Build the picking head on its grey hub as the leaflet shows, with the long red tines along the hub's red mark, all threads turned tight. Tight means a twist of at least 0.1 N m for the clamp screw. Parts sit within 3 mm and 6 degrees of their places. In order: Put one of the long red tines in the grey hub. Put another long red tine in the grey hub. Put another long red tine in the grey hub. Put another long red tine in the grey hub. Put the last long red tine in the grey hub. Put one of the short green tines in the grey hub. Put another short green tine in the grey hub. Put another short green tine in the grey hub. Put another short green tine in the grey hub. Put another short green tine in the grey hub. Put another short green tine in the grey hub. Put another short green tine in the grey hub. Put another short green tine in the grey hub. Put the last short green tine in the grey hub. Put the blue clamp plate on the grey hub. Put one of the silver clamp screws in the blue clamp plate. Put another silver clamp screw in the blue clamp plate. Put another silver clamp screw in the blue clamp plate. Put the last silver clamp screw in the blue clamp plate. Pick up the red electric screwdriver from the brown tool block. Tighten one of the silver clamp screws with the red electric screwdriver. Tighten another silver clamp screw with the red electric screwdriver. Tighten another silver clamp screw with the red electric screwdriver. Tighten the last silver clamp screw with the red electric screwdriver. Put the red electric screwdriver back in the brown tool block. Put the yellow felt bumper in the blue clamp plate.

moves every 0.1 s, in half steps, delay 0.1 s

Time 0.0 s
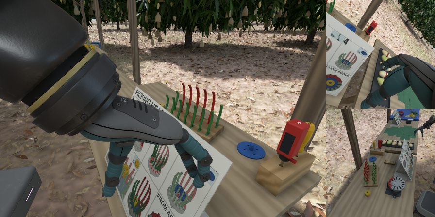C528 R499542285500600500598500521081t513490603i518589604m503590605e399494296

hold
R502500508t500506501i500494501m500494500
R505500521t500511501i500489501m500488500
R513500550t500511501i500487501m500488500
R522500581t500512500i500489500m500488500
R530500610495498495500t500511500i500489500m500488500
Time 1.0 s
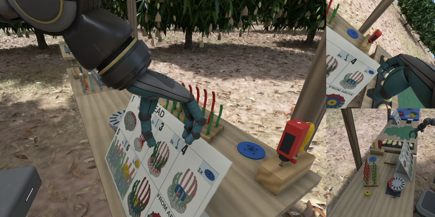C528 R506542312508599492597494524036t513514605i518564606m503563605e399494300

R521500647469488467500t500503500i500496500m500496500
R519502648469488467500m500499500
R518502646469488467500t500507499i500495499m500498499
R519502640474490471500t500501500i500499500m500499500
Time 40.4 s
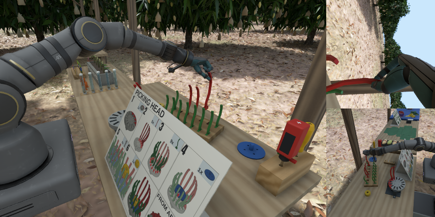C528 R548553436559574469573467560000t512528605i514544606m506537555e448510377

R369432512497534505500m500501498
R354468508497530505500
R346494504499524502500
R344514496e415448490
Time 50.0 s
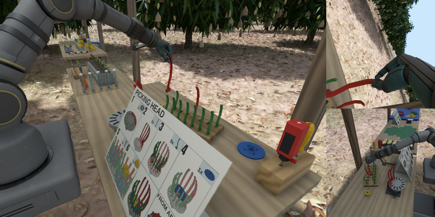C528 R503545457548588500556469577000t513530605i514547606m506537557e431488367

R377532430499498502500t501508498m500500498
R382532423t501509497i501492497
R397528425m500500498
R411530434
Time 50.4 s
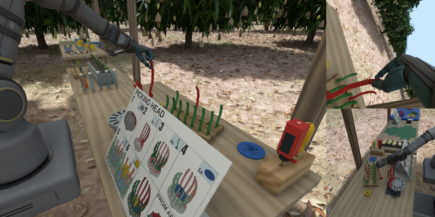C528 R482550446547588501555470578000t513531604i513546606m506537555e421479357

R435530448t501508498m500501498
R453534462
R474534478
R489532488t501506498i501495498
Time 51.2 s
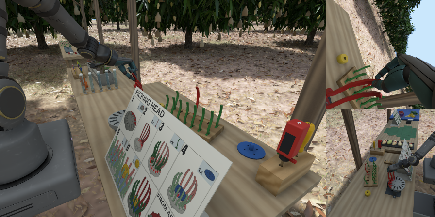C528 R470559436547588500555470578000t512530605i514546605m506537555e418478354

hold
hold
R500500502496504501500
R499502502490508502500
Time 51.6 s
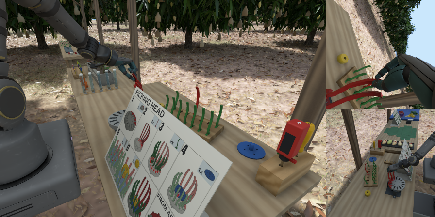C528 R470559436547588500555470578000t512531605i514547606m506537557e418478354

R499504504487510505500
R497504505485510506500
hold
R500502500495504503500
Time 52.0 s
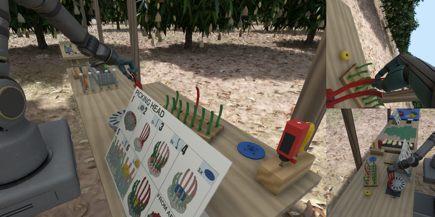C528 R469560437544589491560478576000t512531605i514547606m506537557e418479357

hold
hold
hold
R504500501
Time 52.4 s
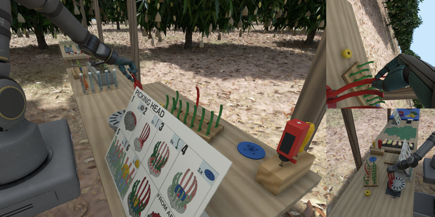C528 R469560437543590490562479576000t512531605i514547606m506537557e418479357

R504500501500502500500
R507502502
R507504502
R507504502t502505498
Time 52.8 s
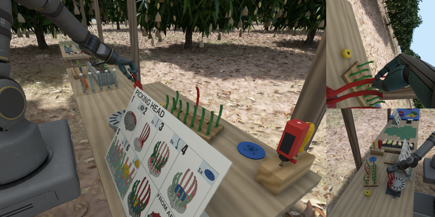C528 R469561437543590489562479576000t512531605i514547606m506537557e418480358

R504506501
R502506500
R501510498
R499512496501500498500
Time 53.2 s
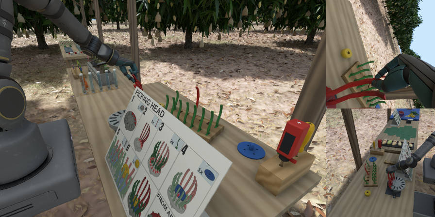C528 R470562438543589489562479576000t514531604i514547606m506537557e418480359

R497516495503500497500
R494520493503500495500
R494522493503500495500i500493498
R497516495t501505499
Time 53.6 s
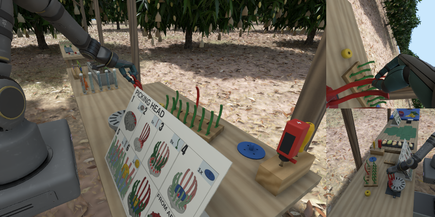C528 R469564437545589490562477575000t513532604i514547605m506537557e417481360

Rt500504499i501495499m500500499
Rt500505498i501496498m500500498
Rt499502501i500498501m500500506
hold
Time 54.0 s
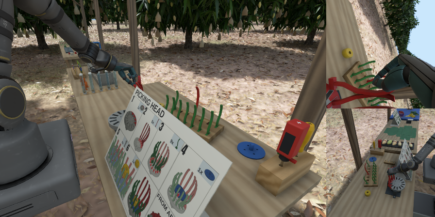C528 R468566437546588491561476575000t514534604i514543605m506537556e417481360

Rt499503501
Rt500503499i501497499
Rt500505498i501495499m500500498
Rt500505498i501494499
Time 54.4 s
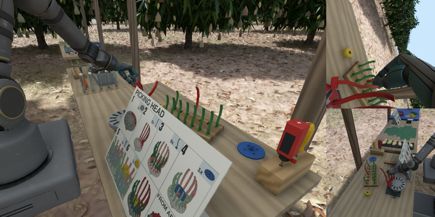C528 R468566437546588491561476575000t513535605i514544605m506537562e417481360

Rm500500497
Rm500500497
hold
hold
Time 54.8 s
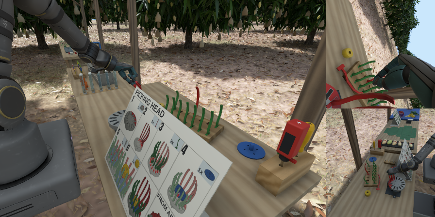C528 R468566437546588491561476575000t513535605i514543606m506537559e417481360

hold
hold
Rt500504498i500496498
hold
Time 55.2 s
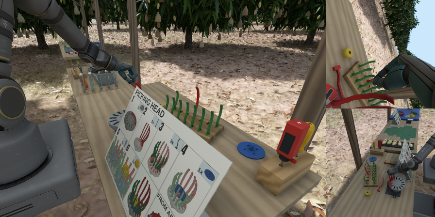C528 R468566437546588491561476575000t513535605i514543606m506537558e417481360

R501492498
R501486498i501496499
Rt500504499
Ri501496499
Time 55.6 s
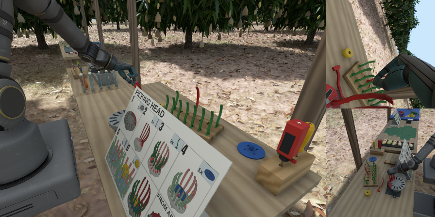C528 R468565437546588491561476575000t513535604i514544605m506537558e417480359

hold
hold
B502503500
Rt501503499 B509512500
B518524500
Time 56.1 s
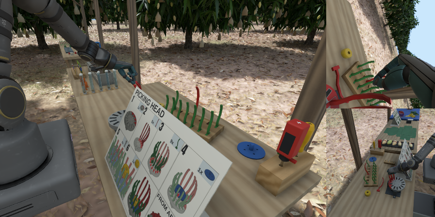C528 R468564437546588491561475575000t512535604i514544606m506537558e417480361

B527536501
B533544501
B537550501
Rt500503498 B538552501
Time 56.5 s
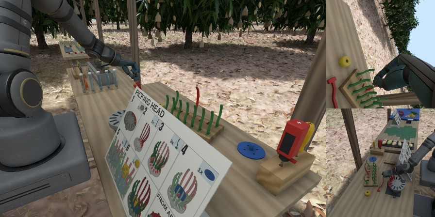C528 R470564456546588491561475575000t513534604i514544606m506537558e420480381

Ri501497499 B537551501
B534546500
B529539500
Ri500497499 B521528500
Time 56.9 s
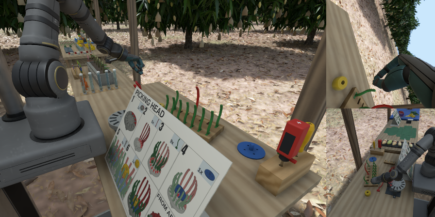C528 R473564481546588491561476575000t513534604i515543605m506537558e422480404

B512516501
hold
hold
hold
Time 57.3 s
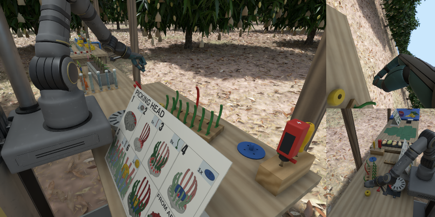C528 R474564488546588491561476575000t513534604i515543605m506537558e423480409

hold
hold
hold
hold
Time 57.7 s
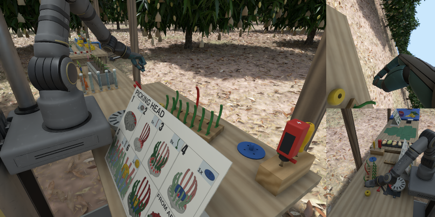C528 R474564487546588491561476575000t513534604i515543605m506537558e423480409

R506498492497500505500
R511498485491500513500t500499500i500502500m500500501
R521496470482498527500t500490501i499511501m500500503
R528496456475498539500t500485500i499516500m499500504
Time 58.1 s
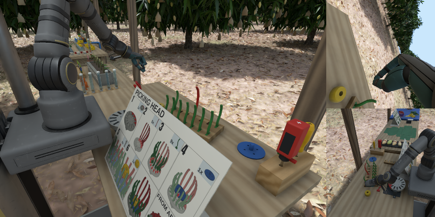C528 R475564485541590487562483576000t513532604i514546606m506537559e424480408

R539494441468498553500t500487500i499514500
R545494433462498563500i499508500m500500502
R548496428459496568500i499503500m500500501
R545500427460494572500
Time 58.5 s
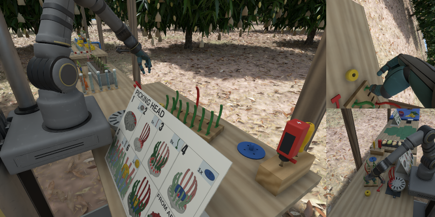C528 R481564474510594467561520576016t513519604i513559606m505537562e434479403

R545514417471492567500t500500501
R549532407488492561500
R552558396513494544500
R555580391534498531500t500501500
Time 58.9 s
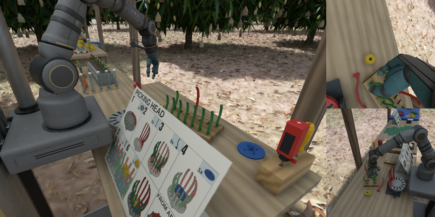C528 R488568459478588458545548576016t513519605i513560606m505537562e445481401

R552594388549500521500
R554600385555504515500
R552604386557504513500
R552604388559504512500
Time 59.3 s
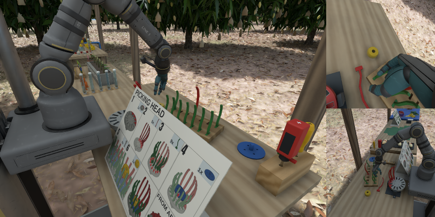C528 R496585441467593486541528587016t513520605i513560606m505537562e457483388

R548596397554504511500
R544588411548504509500
R531584436534504506500
R520584458523502502500
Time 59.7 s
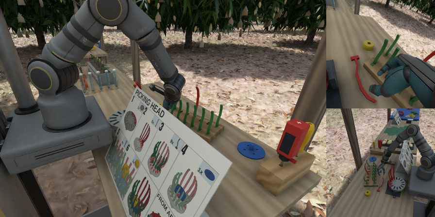C528 R504601426461591514542504590016t513520605i513560606m505537562e473497368

R509574479
R504556491
R501532498
hold
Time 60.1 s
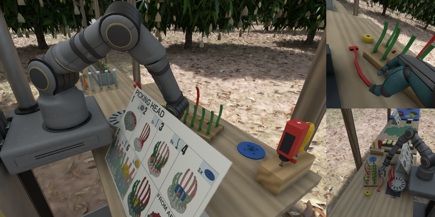C528 R505612423461590519543500590016t513520605i513560606m505537562e478507363

R500502500500500500500
hold
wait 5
R499512502t500505500i500495500
R497524503500498502500
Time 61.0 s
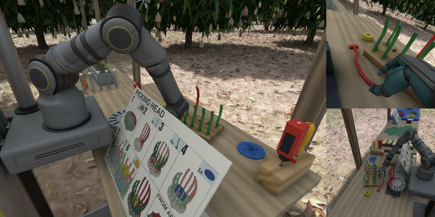C528 R505613423461590519543500590016t513520605i513559606m505537562e479507363

R496530501t500505500i500495500
R500526500t500504500i500495500
R502516500t500504500i500495500
R500510500t500504500i501494500
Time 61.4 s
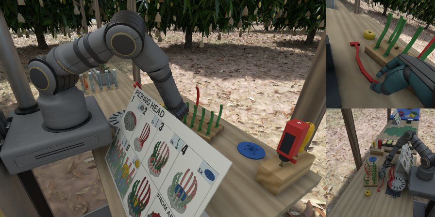C528 R504617424460590518542500591007t513526605i513553606m505537562e481511363

Rt500505500i501494500
Rt500505500i501494500
Rt499505500i500494499
Rt499506499i500495499
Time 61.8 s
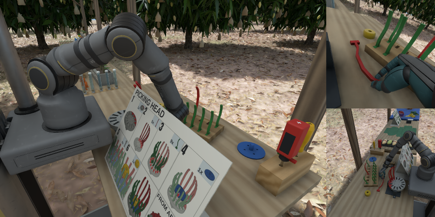C528 R504618423460590518542500591000t514529605i514547606m505537562e481511363

Rt499504498i500495498
Rm500500498
hold
Rm500500498
hold
R500502500
R500498500
R500492502496502501500
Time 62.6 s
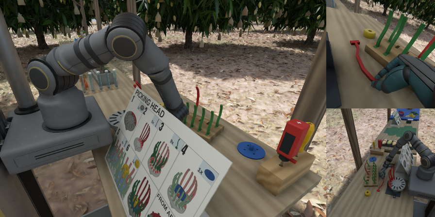C528 R504618423460590518542500591000t513529604i514545606m505537560e481512363

R500478502492502502500
R499464504487502505500
R498450507483502506500
R497440513479502507500
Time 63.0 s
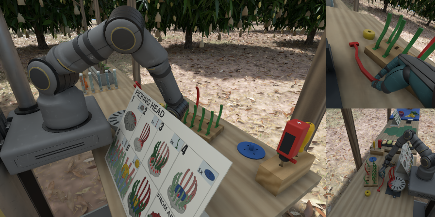C528 R504613424458590513543507590000t513530604i514545606m505537560e478505368

R494436516477504508500
R491434521477504508500
R487436524477506508500
R484438527477508508500
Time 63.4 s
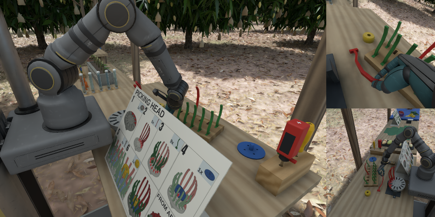C528 R502602427455589502545521587000t513530604i514545606m505537560e472495378

R483442531477510508500
R482444533477512508500
R479446538479512505500
R475450541479514505500
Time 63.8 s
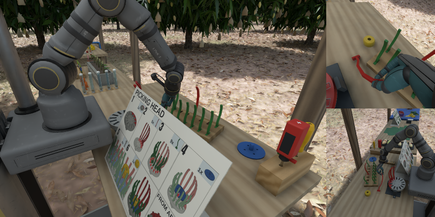C528 R499592432451587493549534580000t513530604i514545606m505537560e463487386

R474454544480514503500
R472458546480516503500
R471462549480516503500t501504499m500500499
R470466551480518501500
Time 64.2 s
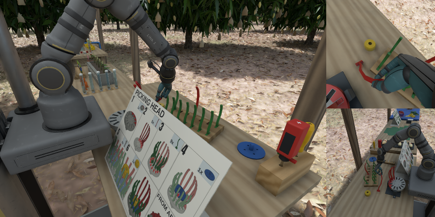C528 R494584440448585487555544571000t513530604i514545606m505537560e456483392

R468470551482518501500
R468474551483518498500
R470480547487516499500
R475486541489514499500
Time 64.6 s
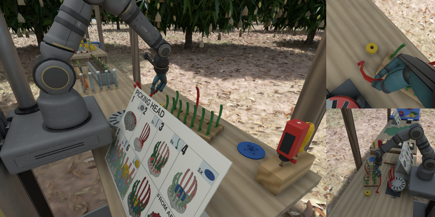C528 R488580449447584484562551559000t513530604i514545606m505537559e450482397

R483492529491510498500
R488494519
R494490508498504499500
R499482502
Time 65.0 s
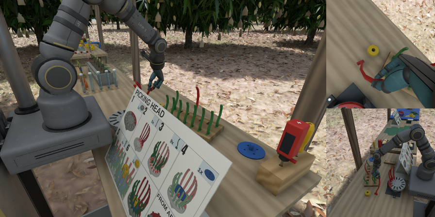C528 R486578453448583483566552554000t513530604i514545606m505537559e448482400

R500476500
R502474500
hold
R501490498
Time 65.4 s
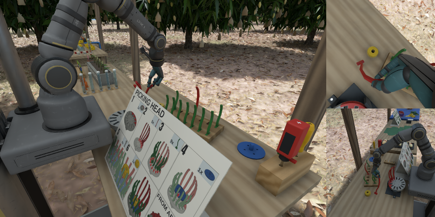C528 R486574453448584484566552554000t513530604i514545606m505537559e446480398

hold
hold
hold
hold
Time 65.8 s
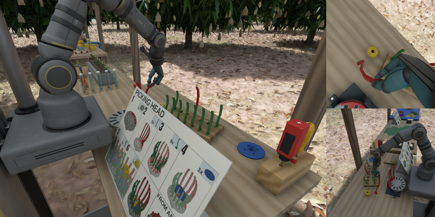C528 R486574453448584484566552554000t513530604i514545606m505537559e446480398

R502498500505504505500
R501496498510508508500
R503494497516512515500
R503492495521516517500
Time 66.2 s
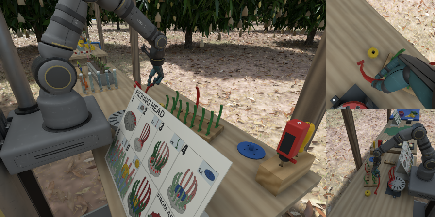C528 R486574453444582489566552554000t513530604i514545606m505537559e447480397

R505492495524518521500
R505492495526520520500
R505492495526520520500
R503494495526520520500
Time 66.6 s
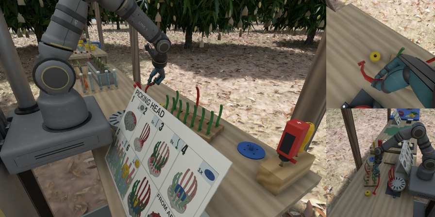C528 R486572453434575508566552554000t513530604i514545606m505537559e449480394

R503494495521518517500
R501496496516514515500
R501496498510508508500
R500498498505504505500
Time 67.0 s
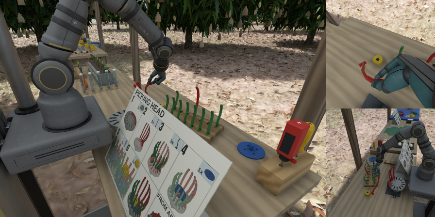C528 R486571453429567521566552554000t513530604i514545606m505537559e451480391

hold
hold
hold
R502498500505502503500
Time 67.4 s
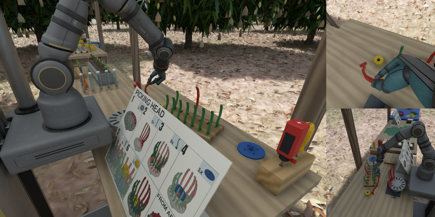C528 R486571453429566522566553554000t513530604i514545606m505537559e451480391

R503498497510506508500
R503496495516512513500
R503496495521518517500
R501494496523520519500
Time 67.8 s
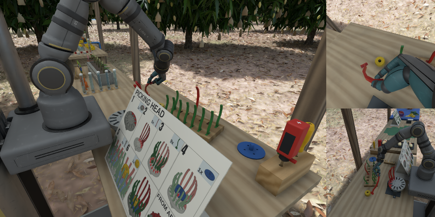C528 R486570453426560531566552554000t513530604i514545606m505537559e452481389

R501494496526520520500
R501494496526518520500
R503494495523518519500
R501494496521516517500
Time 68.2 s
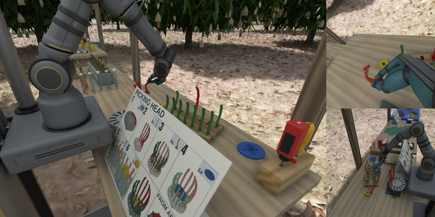C528 R486569453425545548566552554000t513530604i514545606m505537559e455482387

R501496498516514515500
hold
R502498500505504503500
hold
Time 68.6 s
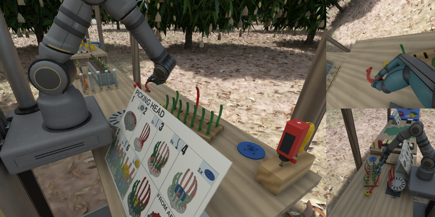C528 R486568453425537555566552554000t513530604i514545606m505537559e456482385

hold
hold
R500486500t501506499i501495499m500500499
R500474500
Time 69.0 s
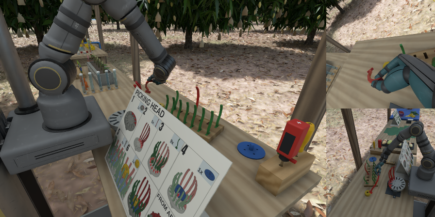C528 R486568453426537556566552554000t514530604i514546606m505537559e456482385

R502466501t500506499m500500499
R508472508i501494498m500500499
R525488527
R540504546
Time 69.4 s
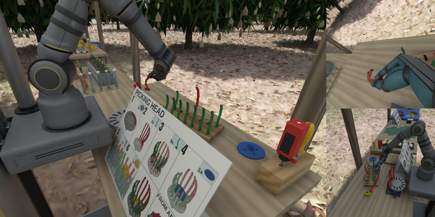C528 R487563454426537556566552554000t514530605i514546606m505537558e454481385

R544510551500500502500
R537508542
R521502526
hold
